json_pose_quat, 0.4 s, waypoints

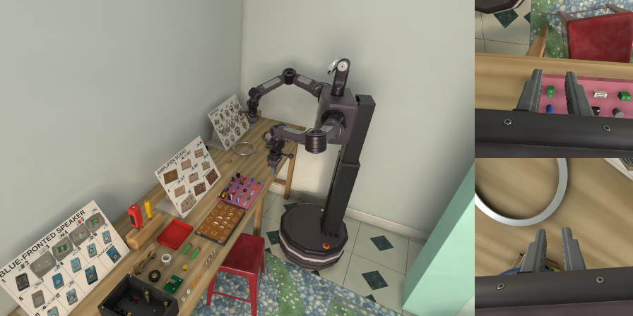R 556 -219 929, 0 0 -100, 33 -95 0, 18. L 363 279 930, 0 0 -100, 30 95 0, 26. Base. Camera 376 1658 1964, 12 -82 -57, -99 -16 3
{"right": {"position": [0.556, -0.219, 0.929], "rotation": [0.002, 0.986, 0.165, -0.001], "gripper": 0.018}, "left": {"position": [0.363, 0.279, 0.930], "rotation": [0.001, -0.154, -0.988, 0.002], "gripper": 0.026}, "base": [0.000, 0.000, 0.000]}

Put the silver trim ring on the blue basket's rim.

{"right": {"position": [0.598, -0.223, 0.877], "rotation": [0.000, 0.999, 0.050, 0.001]}, "left": {"position": [0.363, 0.280, 0.930]}}
